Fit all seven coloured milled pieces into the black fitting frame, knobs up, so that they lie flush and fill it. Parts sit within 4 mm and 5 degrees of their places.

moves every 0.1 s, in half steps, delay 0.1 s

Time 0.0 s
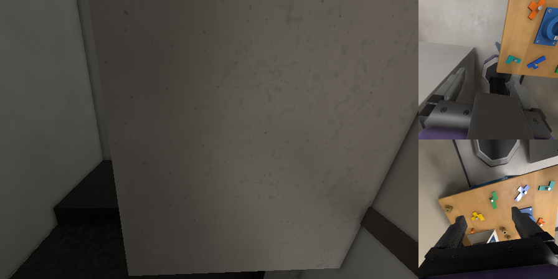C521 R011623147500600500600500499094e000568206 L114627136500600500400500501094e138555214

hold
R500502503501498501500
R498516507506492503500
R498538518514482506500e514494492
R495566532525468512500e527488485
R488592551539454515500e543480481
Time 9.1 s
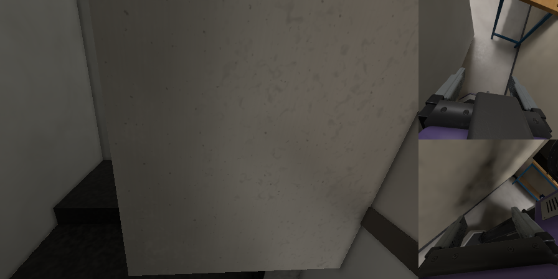C521 R000664439468545583555437555094e000563423 L044592366514582444403500476094e096553452

B421500498
B422500498
B423500498
B424500499
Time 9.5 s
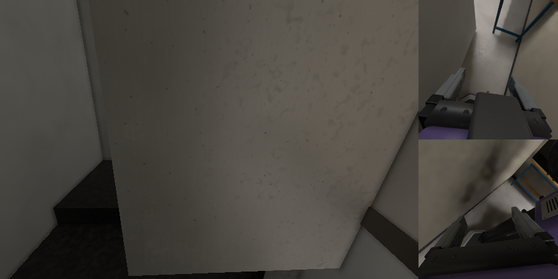C521 R000664468468545583555437555094e000563456 L041592394514582444403500476094e092553484

B425500499
B427500499
B429500499
B431500499
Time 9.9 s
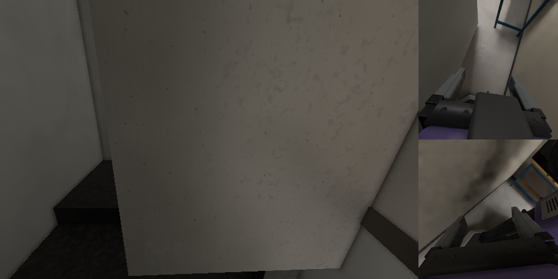C521 R000664499468545584555437555094e000563487 L037592425514582444403500476094e089553515

B432500499
B434500499
B437500499
B440500499
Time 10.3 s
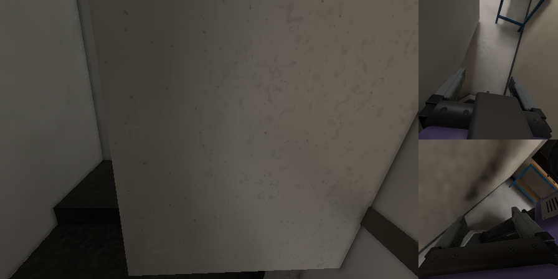C521 R000664526469545584555437555094e000563514 L034592452513582444403500477094e086553542

B442500499
B445500499
B448500499
B452500499
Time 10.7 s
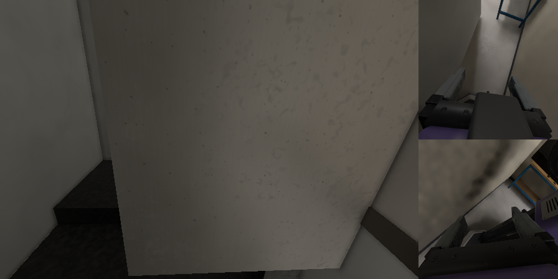C521 R000664550469545584555437555094e000563538 L032592475513582444403500477094e084553565

B455500499
B458500499
B461500499
B465500499
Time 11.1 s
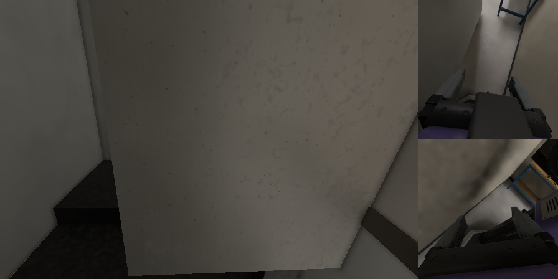C521 R000664568469545584556437554094e000563556 L030592493513582444403500477094e082553583

B469500500
B472500500
B476500500
B480500500
